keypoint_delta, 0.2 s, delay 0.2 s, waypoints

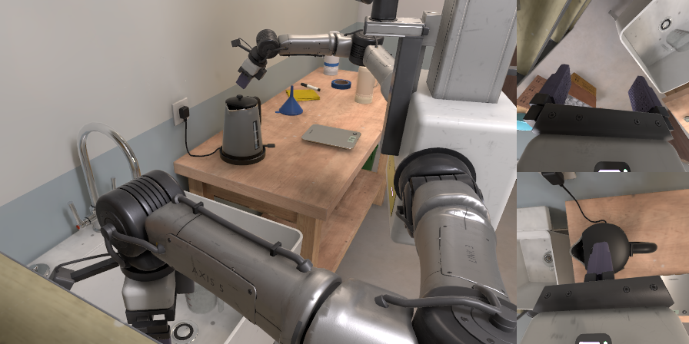R -58 437 1355, -51 83 23, 40 -1 92, 0. L -128 423 341, -3 100 2, -11 -3 99, 94. Base. Camera 1603, 0 51 86, 100 0 0

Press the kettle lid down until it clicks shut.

R486510487500500499500500499 L500500500 B500500500
